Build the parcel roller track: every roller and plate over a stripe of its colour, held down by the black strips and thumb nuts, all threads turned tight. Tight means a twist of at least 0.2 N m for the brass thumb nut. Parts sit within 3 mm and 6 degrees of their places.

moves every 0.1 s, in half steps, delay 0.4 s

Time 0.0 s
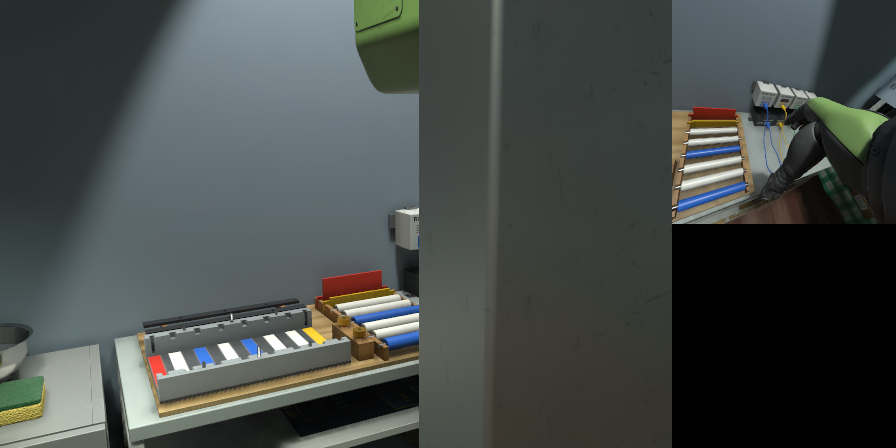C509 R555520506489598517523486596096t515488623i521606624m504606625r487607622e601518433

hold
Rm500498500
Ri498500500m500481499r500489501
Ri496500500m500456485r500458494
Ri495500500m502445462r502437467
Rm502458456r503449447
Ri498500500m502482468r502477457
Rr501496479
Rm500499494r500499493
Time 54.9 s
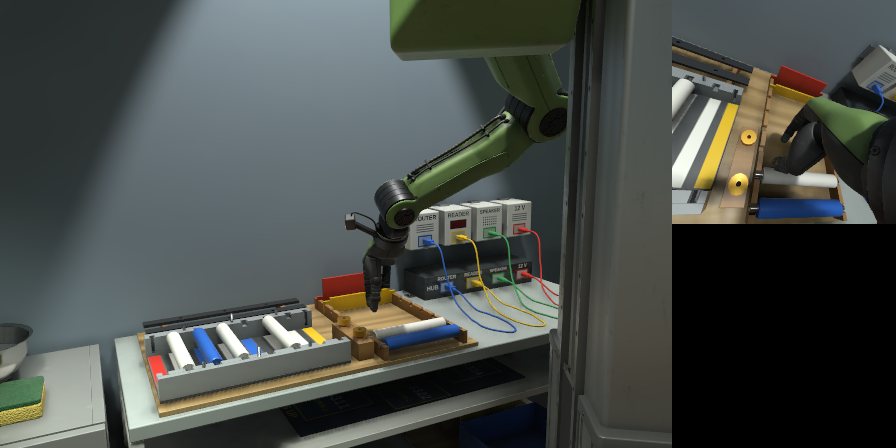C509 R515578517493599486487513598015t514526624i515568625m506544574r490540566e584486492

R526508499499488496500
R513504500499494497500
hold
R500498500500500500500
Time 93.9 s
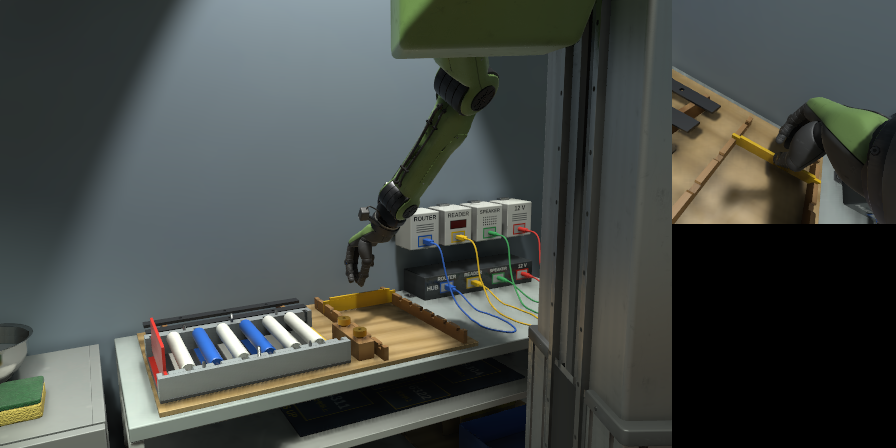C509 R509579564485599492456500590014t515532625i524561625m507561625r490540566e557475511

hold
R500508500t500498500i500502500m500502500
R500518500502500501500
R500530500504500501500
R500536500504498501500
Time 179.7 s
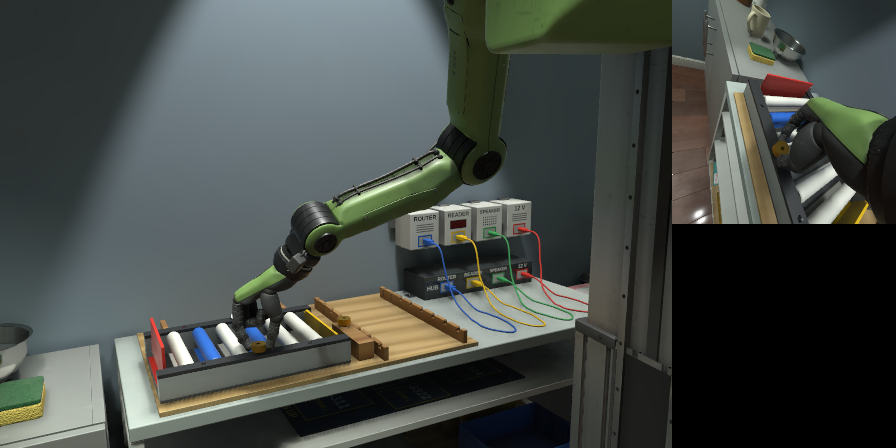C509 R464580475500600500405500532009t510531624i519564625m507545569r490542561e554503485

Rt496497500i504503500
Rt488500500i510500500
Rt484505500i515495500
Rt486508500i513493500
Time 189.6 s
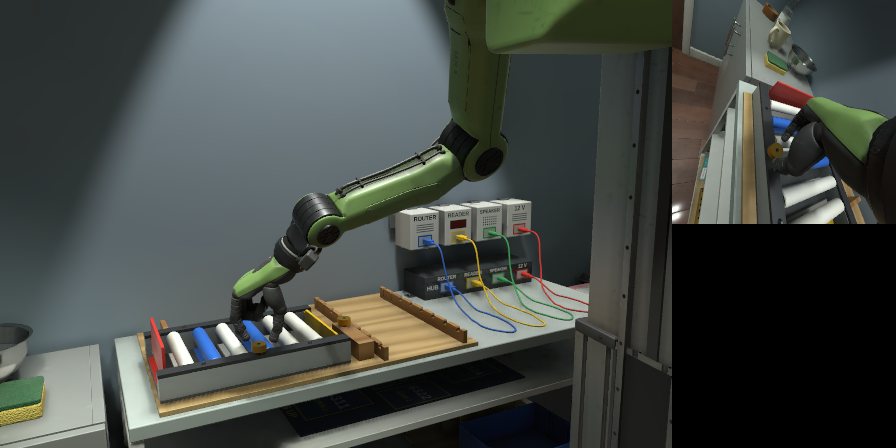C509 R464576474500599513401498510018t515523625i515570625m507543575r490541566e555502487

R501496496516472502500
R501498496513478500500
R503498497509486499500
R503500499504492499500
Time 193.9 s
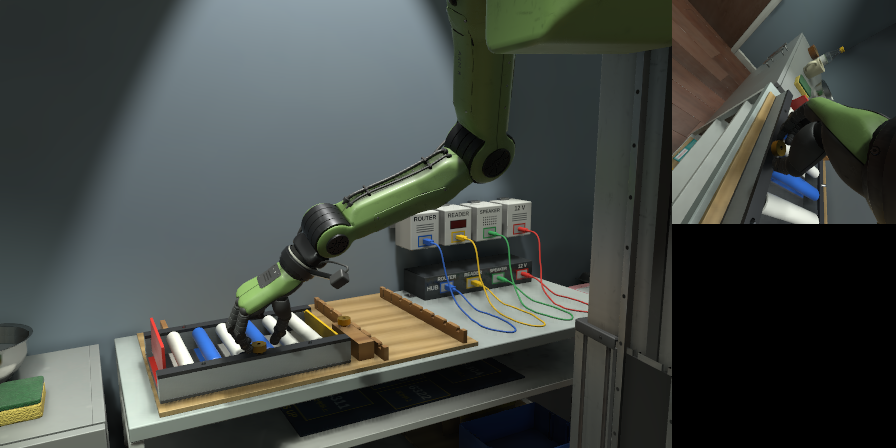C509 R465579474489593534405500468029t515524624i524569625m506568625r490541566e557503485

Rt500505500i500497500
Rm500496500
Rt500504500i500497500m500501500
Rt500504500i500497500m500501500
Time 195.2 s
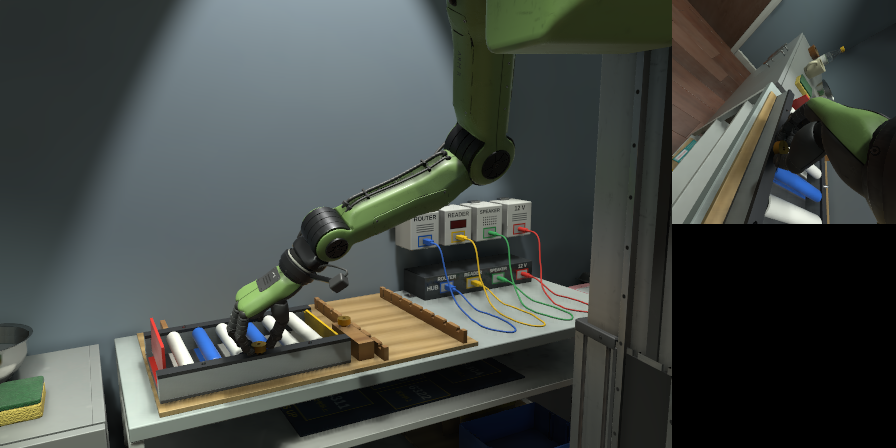C509 R465580474488593534405500468018t515531624i523564625m506565625r490541564e557503485

Rr500500497
R500502500498502499500
R500502500494510498500r500501497
R499502502491518497500
R499500502489522496500
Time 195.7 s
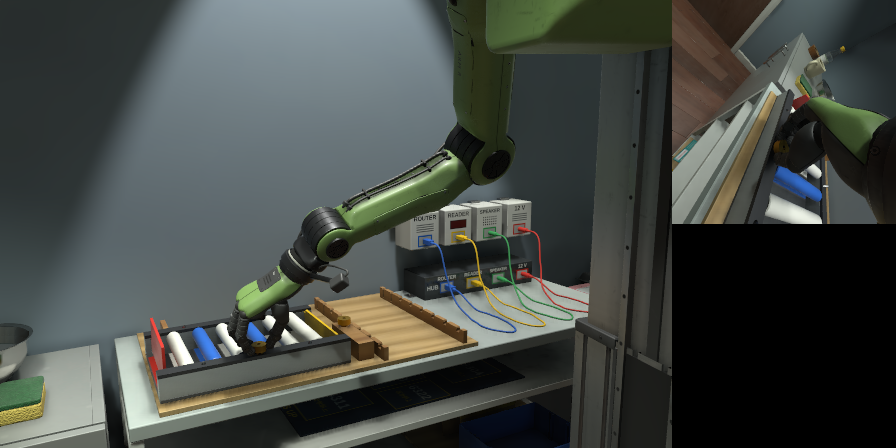C509 R465580474489593534405500468017t515532624i523564624m506564625r490541560e557503485

R499500504489522496500i498485495m500485493r500501499
R499500504488522498500t504528488i498486496m500486494
R501500504488522498500t503523491i498490497m500488495r500501499
R501500504488524498500t505526489i498488496m499486494
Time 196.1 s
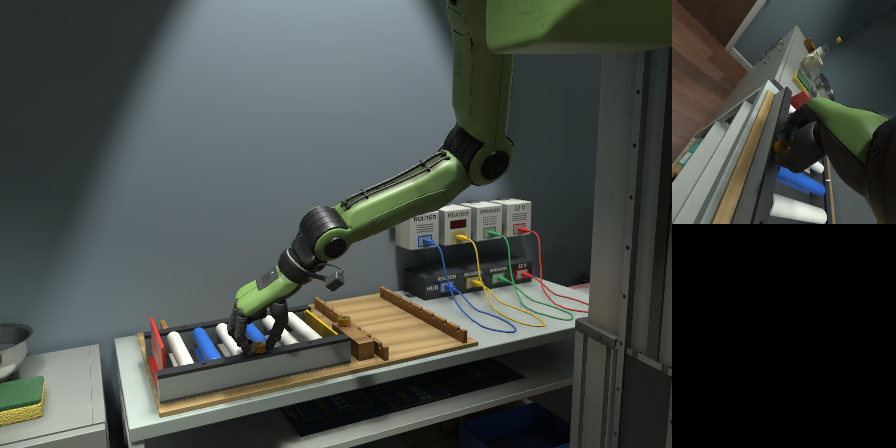C509 R465580474493595530403500477017t514533624i524564624m506565625r490542557e556504484

R500502506488524498500t506529487i497486495m499484493
R500502506487524500500t507531486m499483493
R500500506487524500500
R502500507487522500500t508531486
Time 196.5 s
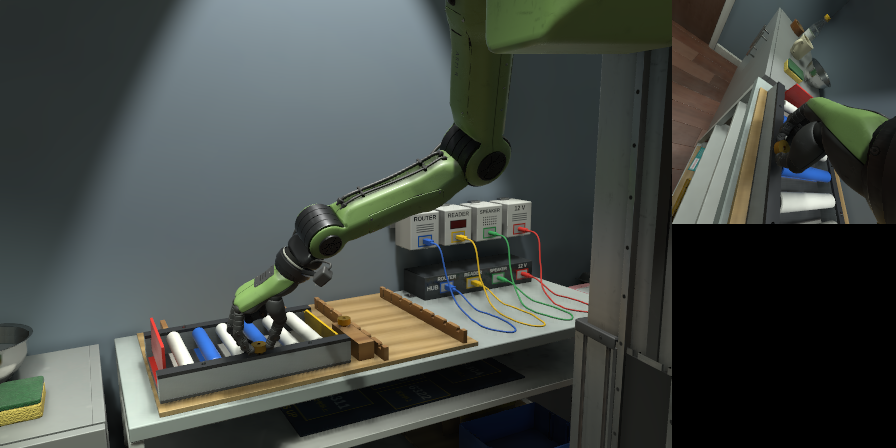C509 R465580474498598522400500494017t513533623i524563625m507566624r490543556e555504484

R502502507487522502500
R502502507487522502500
R504500508489522502500
R504502508487522502500
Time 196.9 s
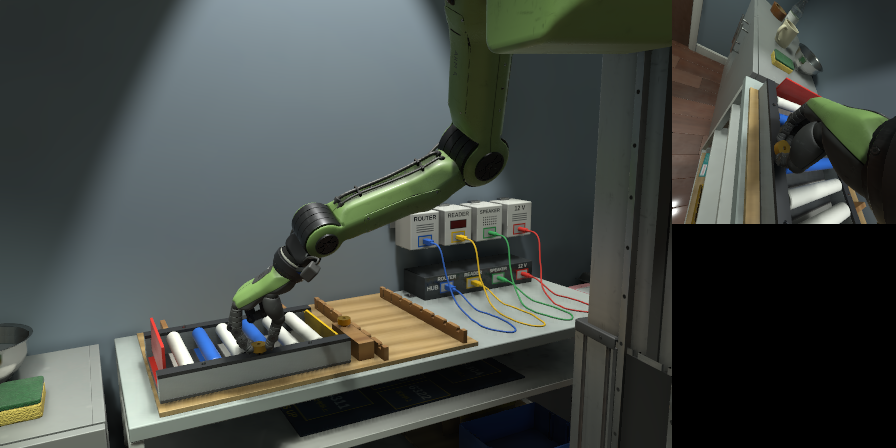C509 R464580474501599513401500511016t512533623i524562624m507565624r490543556e554504484

R504502508486522504500
R506502508485522505500t510531486
R506502508483522505500
R506502508483520507500
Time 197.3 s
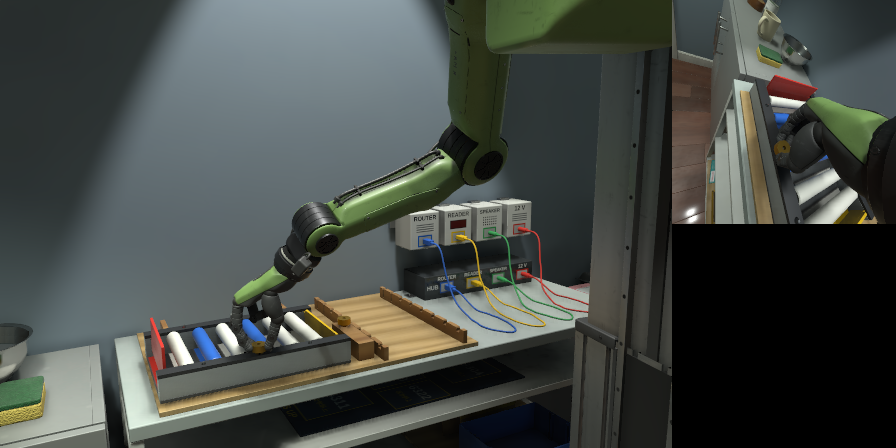C509 R464580474500600503404500526016t512533623i523562624m507565624r490543556e554504485

R506502508485516507500
R506502508490510503500
hold
R504502506t511531486
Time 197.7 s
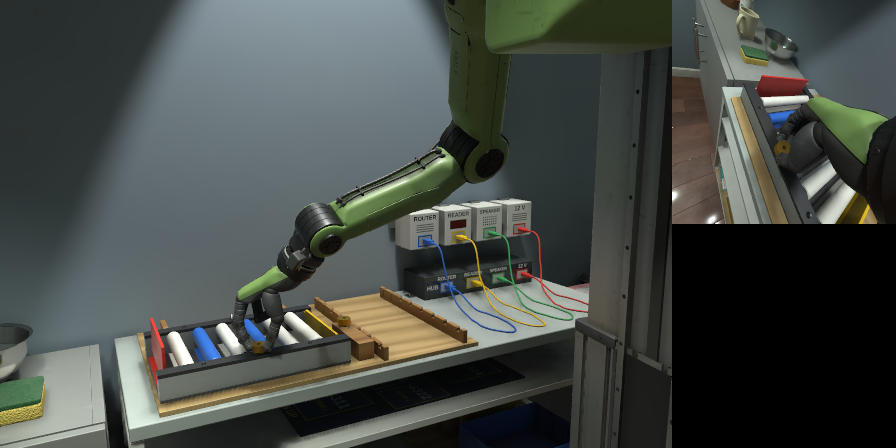C509 R464580474495599490409500542016t512533623i523562624m508566624r490543556e555502487

hold
hold
R502500501500500500500
hold
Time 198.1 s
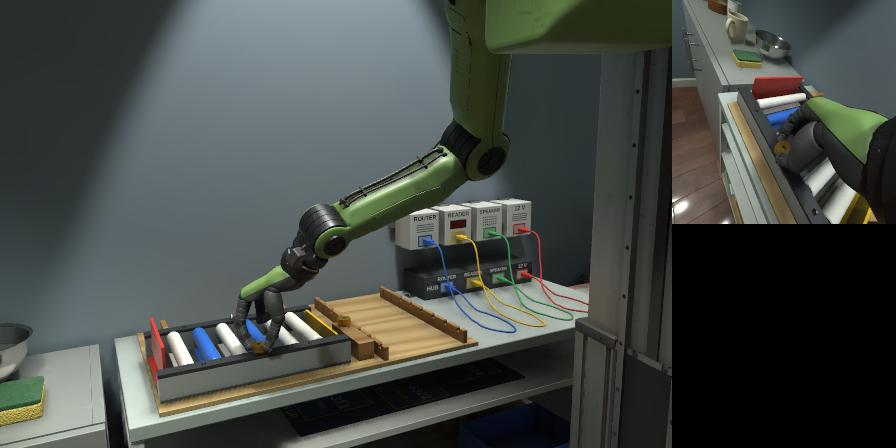C509 R464580474492599486411499546016t512533623i523562625m508566624r490543556e556502487

R501500503
hold
R500500500500500500500
hold
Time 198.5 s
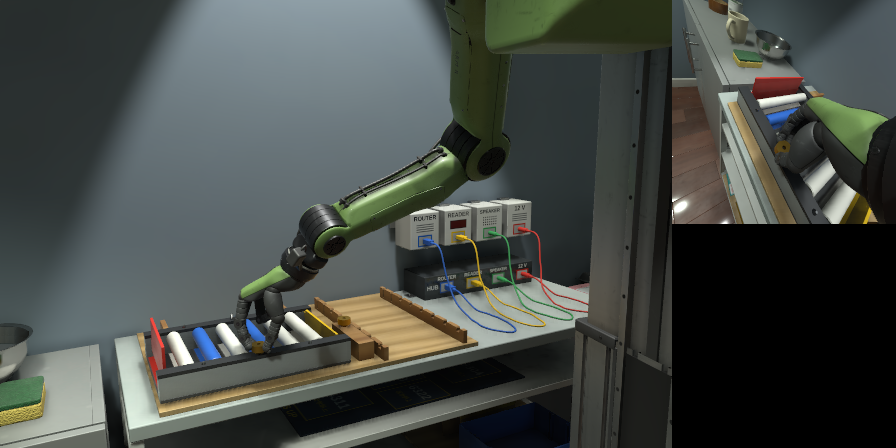C509 R464580474492599486411499545016t514533623i523562625m508566624r490543556e556502487

hold
Rt510531485
R500500500500500500500
hold
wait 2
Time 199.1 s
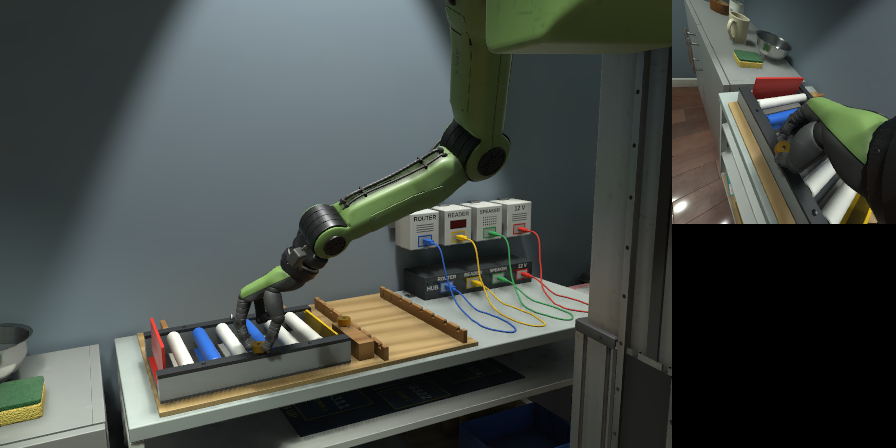C509 R464580474492599486411499545016t514533624i523562625m507566624r490543556e556502487

Rt508525489i498489496m498486495
Rt503510497i499496499m499494499
Rt500499500i500501500m500501500
Rt500498500i500502500m501502500
Rt501498500i500503500m501503500
Rt501497500i500504500m500503500
hold
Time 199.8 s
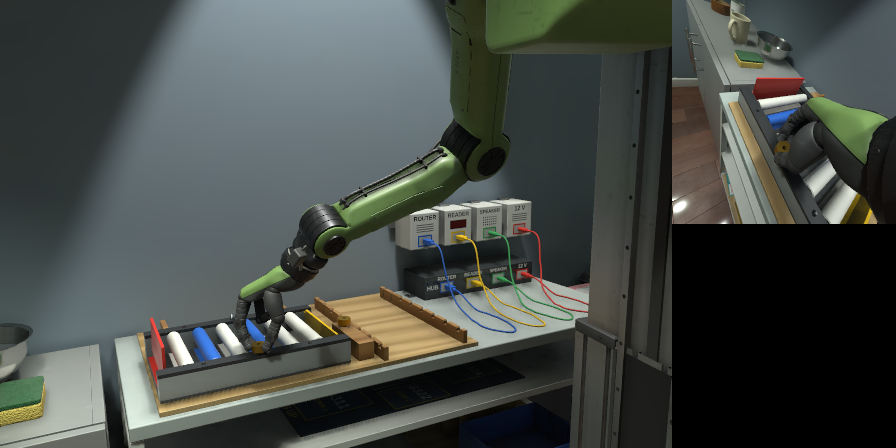C509 R464580474492599487410499544017t514532624i523562625m507566624r490543556e555502487

Rt500497500m499500500r500500501
Rt500496500m500498500r500499505
R501500503508496496500m500498501r500497506
R502500505516488491500t500498501i500501501m500499501r500497507
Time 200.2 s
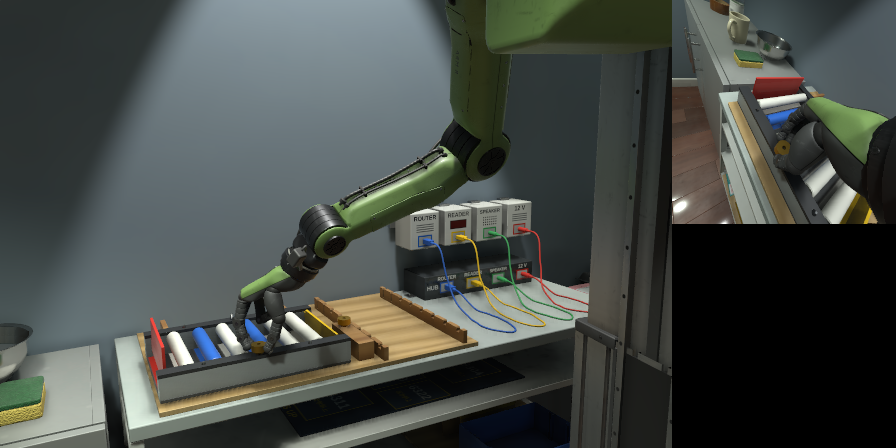C509 R464580474492599487411499545024t515529624i523566625m507570624r490543556e555502487

R501500503520480490500m499500501r500499505
R501500498520476492500i500501500r500500504
R499500496519474494500
R499500496517474495500
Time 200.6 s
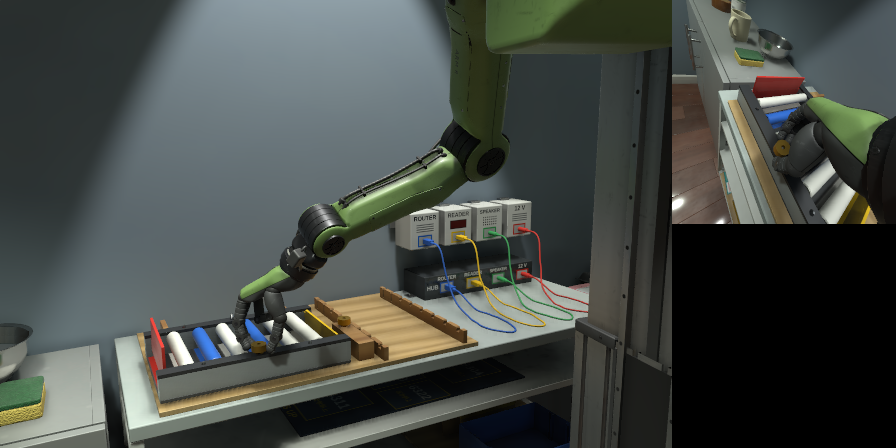C509 R464580475495599490409500542028t515525624i524568625m507568625r490541561e555502487

R499500496517474495500
R501500496516472497500
R501500496515472499500
R501502498515472499500
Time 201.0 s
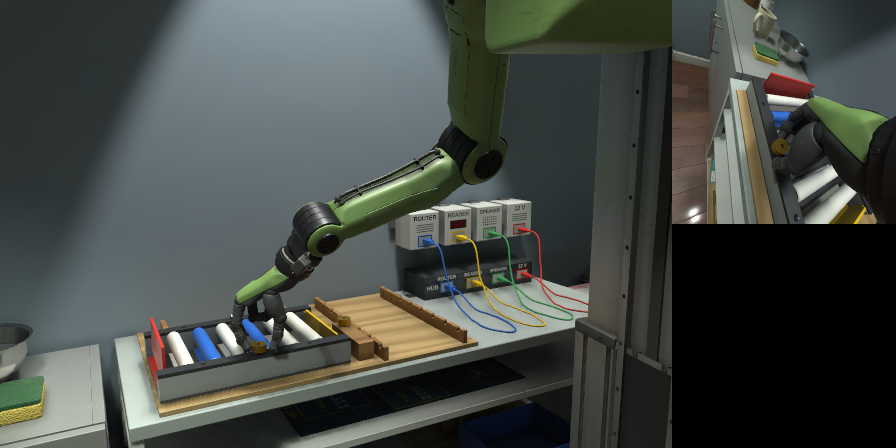C509 R465580475501600504403500525029t515525625i524569625m506569626r490540565e554503486

R501502498515474499500
R501500496515474501500
R503500497515472501500
R503502497514472503500
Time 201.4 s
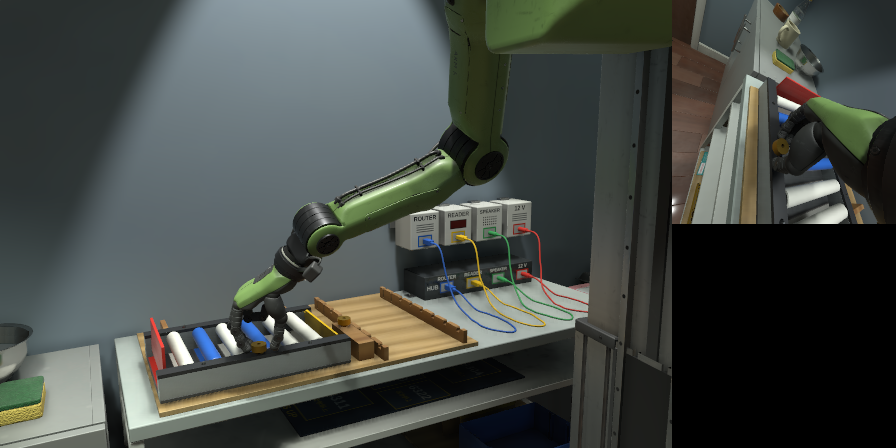C509 R465580475501599517400500504029t515525625i524569625m506569626r490540566e554504485

R503502497514472503500
R503502497514474503500
R503502499508484501500
Ri501500501
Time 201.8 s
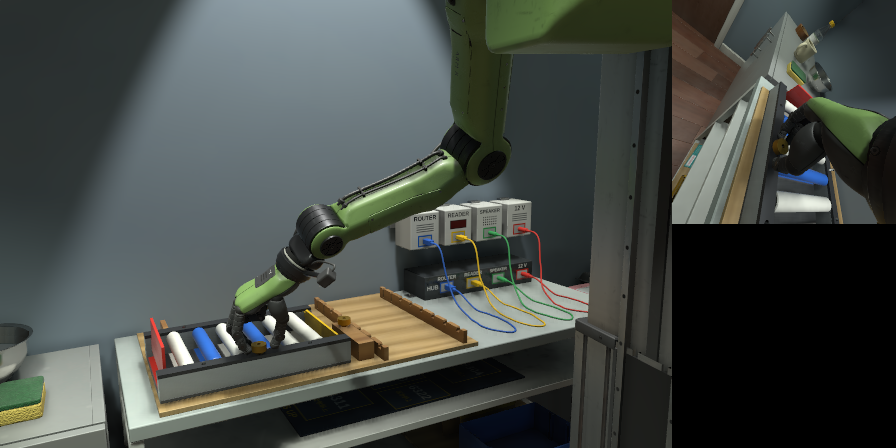C509 R465580475495596528401500483029t515525625i524569625m506569626r490540566e555504485

hold
R502502501500500500500
R502504501
hold
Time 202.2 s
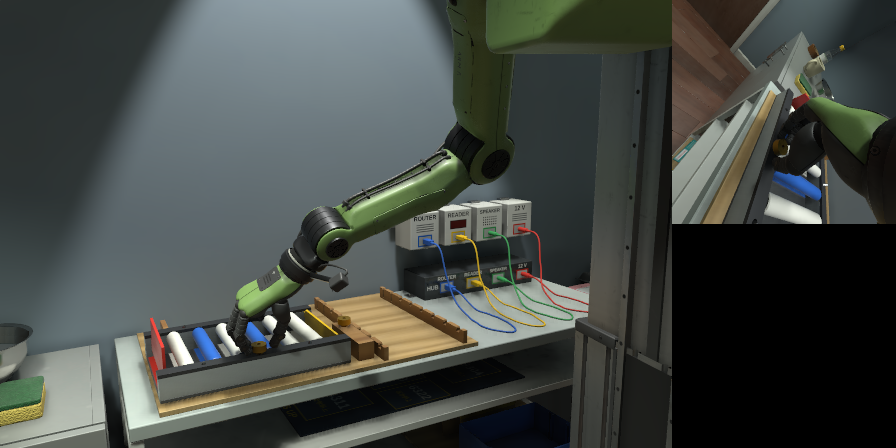C509 R465580475489593534405500469029t515525625i523569625m506569626r490540566e557503485

Rt500504500i500498500m500496500
Rt500506500m500494500
Rt500506500
Rt500505500m500499500
hold
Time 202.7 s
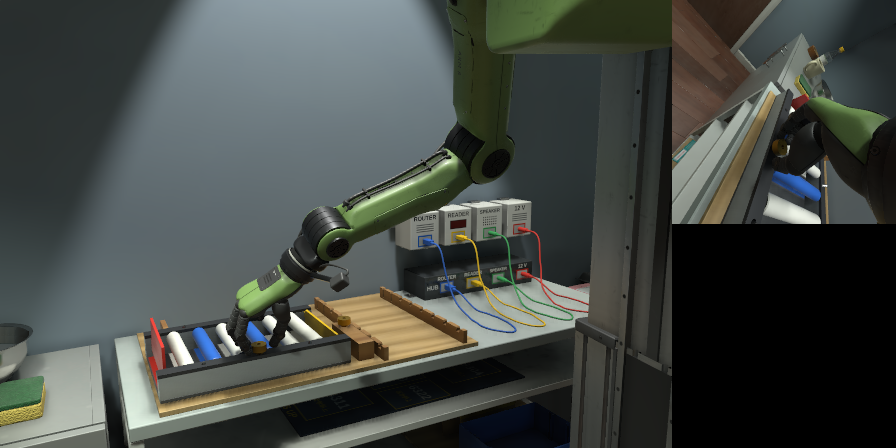C509 R465580475488593534405499468029t515525625i524569626m506569626r490540566e557503485

Rt501511496i499493498m500493497r500500499
Rt503524491i499486496m499486494r500500497
Rt504533484i498480493m499481491
Rt504532485r500500497
Rr500500497
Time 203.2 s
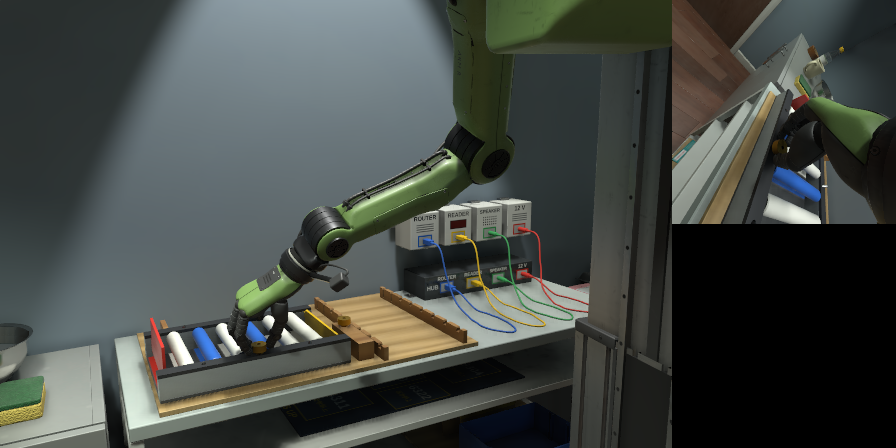C509 R464580475488593534405499468021t515531625i524568626m506565626r490540566e557503485

hold
Rr500500497
hold
R503502499501502498500r500501497
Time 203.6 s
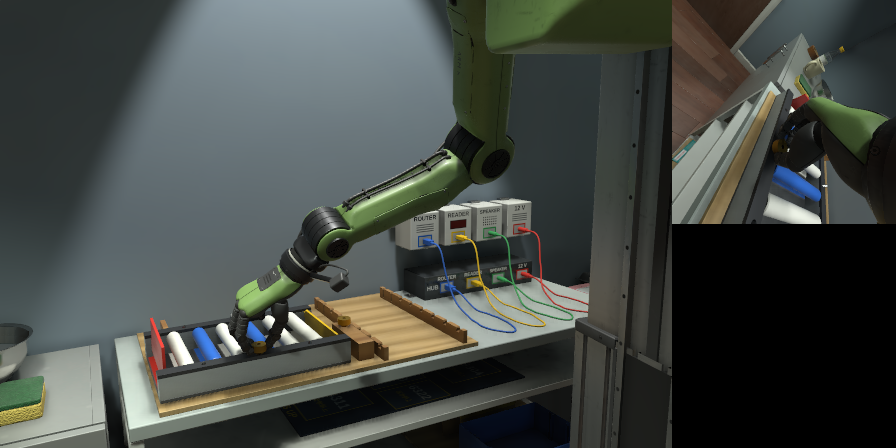C509 R464580475488593534405499468016t515533624i524566625m505562625r490540562e557503485

R502502501495510496500
R500502500491520497500
R499502502489522496500r500501499
R501502503489522496500
R501502503489522496500
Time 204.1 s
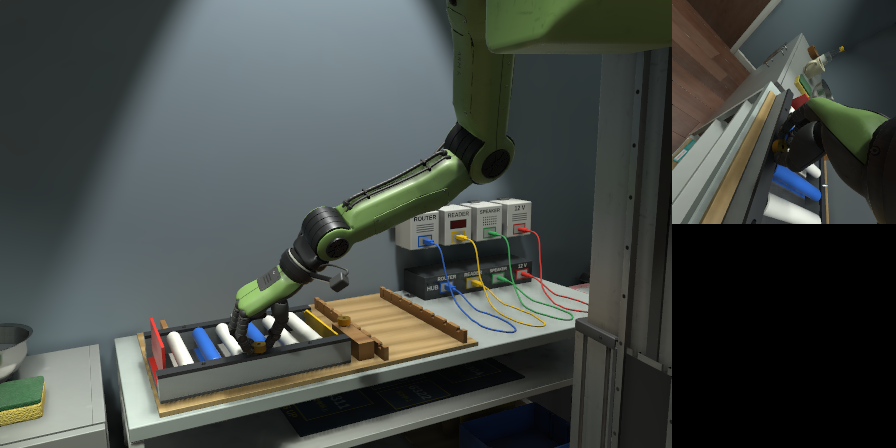C509 R465580475489594534405500469016t515533624i524566625m505563625r490541558e557503485

R501500503489524496500r500501499
R501500504488524498500
R501500504487524500500
R501500503487524500500t509531485m500484493
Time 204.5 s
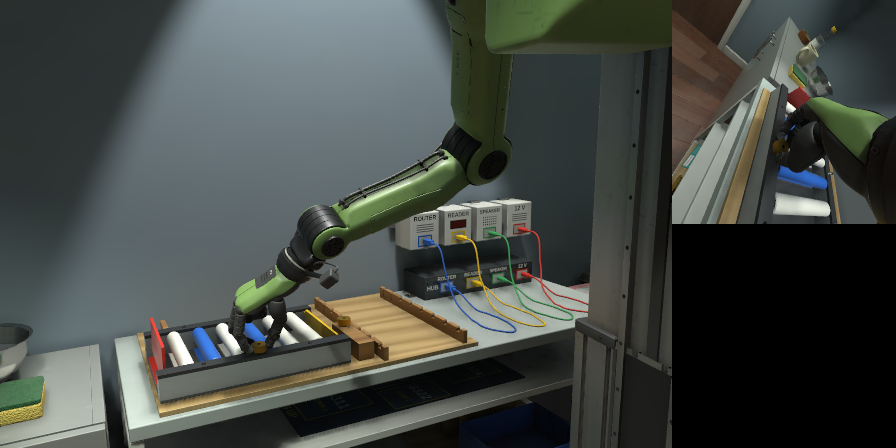C509 R464580475495596527401499484015t512534624i525565625m505563625r490542557e556504485

R501500503487522500500
R501500504487522500500
R503500503487524500500t512531486
R503500503487524502500
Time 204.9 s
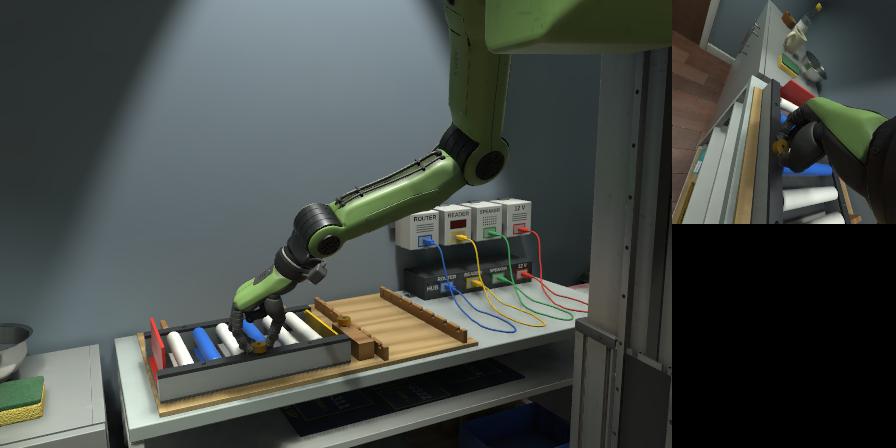C509 R464580475500598518400499502014t511534623i525564625m506563625r490543556e555504485

R503500503487524502500
R503500503487522502500t514531485i496484494m498482492
R503500503486522504500
R503500503483522505500t516531485
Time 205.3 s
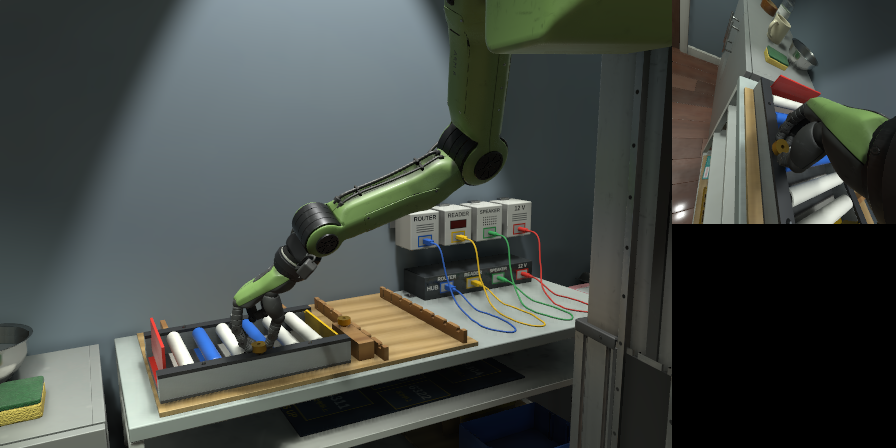C509 R464580475501600509402500518014t510534623i525563625m507563625r490543556e554504485

R501500503483522507500i495482494m500486494
R501500503483520507500
R501500503485518505500t516529486i495480492
R499500502490512503500
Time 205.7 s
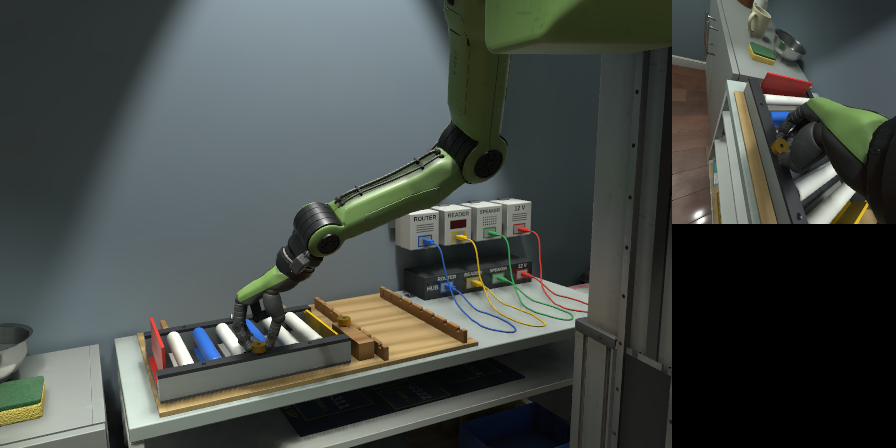C509 R465580475499600498406500533012t510536622i526564625m505560624r490543556e554503486

Rt517529486
hold
hold
Rt511517494i497488496m500492497
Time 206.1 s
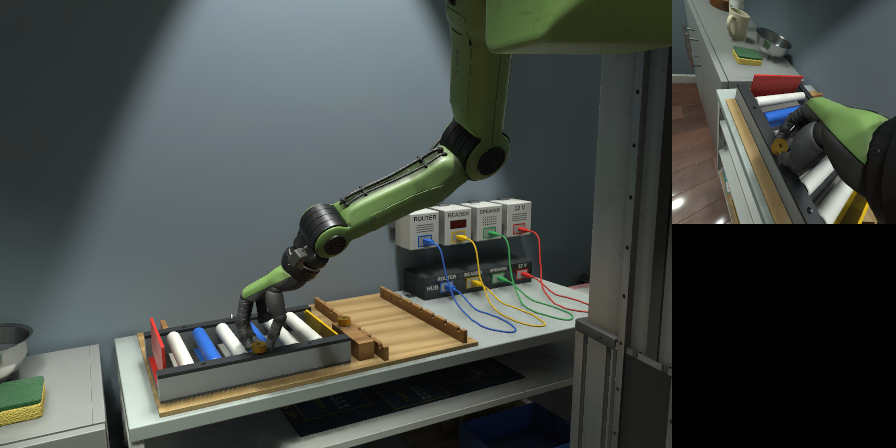C509 R465580475493599488411500545011t510536622i525565625m506560624r490543556e555502487

Rt501502500i500499500m500499500
Rt500499500i500501500m500501500
Rt500498500i500503500m500502500
Rt501497500i499504500m500503500
Rt502493500i499505499m500506500r500499502
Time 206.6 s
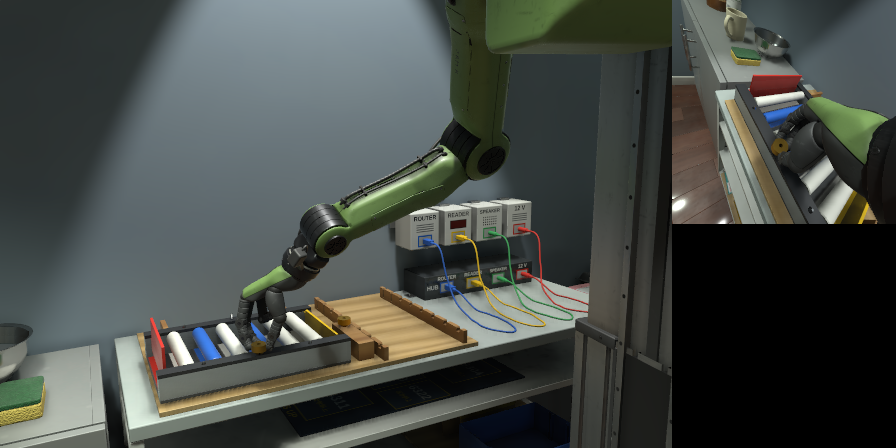C509 R465580475493599487411500546012t510536622i525565625m506560624r490543556e556502488

Rt505491501i499503500m500507501r500499505
Rt505493501i499500500m500505501r500498507
Ri499498500r500498506
Rt502499501r500499505
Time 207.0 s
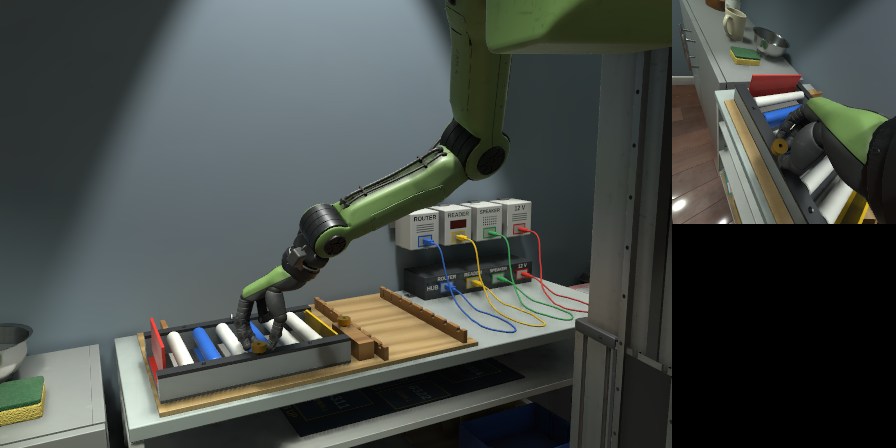C509 R465581475493599487411500546019t509532623i525569626m506564624r490543556e555502487

hold
Rr500500502
hold
Rt500498500i500501500m500501500
